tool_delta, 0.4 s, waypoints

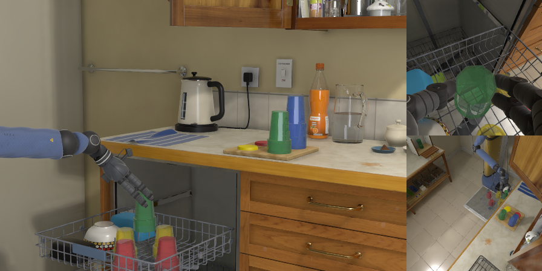R -203 504 2096, 62 74 27, 40 0 -91, 51, tips 0 -37 176, 15 36 178, -15 37 178. Base. Camera 694, 0 14 99, 100 -1 0

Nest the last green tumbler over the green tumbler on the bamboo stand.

R616559429501501498486t500509498i500494499m500491499
